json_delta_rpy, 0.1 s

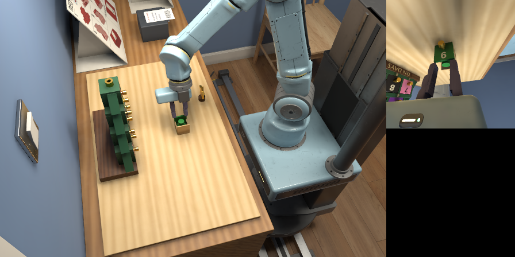R 405 -50 873, 0 31 -95, -100 2 1, 26. Camera 552 618 1678, -16 -59 -79, -97 25 0

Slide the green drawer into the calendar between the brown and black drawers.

{"arm": {"position": {"x": -0.2, "y": -6.0, "z": -2.7}, "rotation": {"roll": 2.7, "pitch": -0.1, "yaw": -0.4}}}
